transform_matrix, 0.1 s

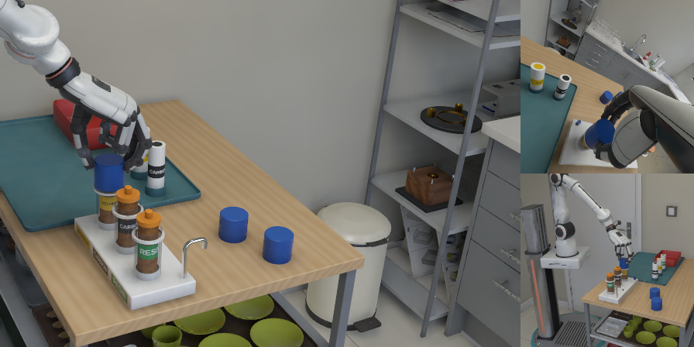R 505 -160 179, 0 0 -100, 82 -57 0, 51, tips 22 31 176, 34 103 178, 9 103 178, -15 61 79, -31 60 73. Base. Camera -385 -1318 915, 67 58 -46, 68 -73 8
matrix: 0.575 0.818 0.001 0.505 0.818 -0.575 -0.003 -0.160 -0.001 0.003 -1.000 0.179; gripper: 0.051; thumb: 0.022 0.031 0.176; index: 0.034 0.103 0.178; middle: 0.009 0.103 0.178; ring: -0.015 0.061 0.079; little: -0.031 0.060 0.073
base: 0.000 0.000 0.000

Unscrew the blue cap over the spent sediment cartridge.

matrix: 0.586 0.811 0.000 0.505 0.811 -0.586 -0.003 -0.160 -0.002 0.002 -1.000 0.179; gripper: 0.052; thumb: 0.022 0.030 0.176; index: 0.034 0.104 0.178; middle: 0.009 0.104 0.178
